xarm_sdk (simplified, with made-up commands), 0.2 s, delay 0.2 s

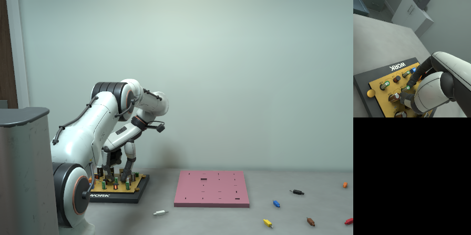R 715 71 55, 1 11 -99, -51 86 9, 6, tips 35 43 176, 28 84 177, 8 57 91, -14 54 84, -30 54 77. Base. Camera -658 -344 593, 96 14 -23, 13 -99 -3
arm.set_servo_cartesian([715.4, 70.7, 54.6, 174.7, 3.8, -149.6])
arm.set_gripper_position(38)
arm.move_thumb(35.3, 43.5, 176.2)
arm.move_index(27.8, 84.5, 177.5)
arm.move_middle(7.7, 57.2, 90.8)
arm.move_ring(-13.6, 53.7, 84.0)
arm.move_little(-30.3, 54.0, 77.3)
base.move(0.0, 0.0, 0.0)

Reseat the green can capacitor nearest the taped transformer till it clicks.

arm.set_servo_cartesian([715.5, 70.1, 54.7, 174.7, 3.8, -149.6])
arm.set_gripper_position(18)
arm.move_thumb(31.6, 46.1, 177.4)
arm.move_index(30.4, 82.5, 178.2)
arm.move_middle(7.7, 57.0, 90.3)
arm.move_ring(-14.0, 54.3, 84.1)
arm.move_little(-29.6, 54.0, 77.7)
base.move(0.0, -0.1, 0.0)
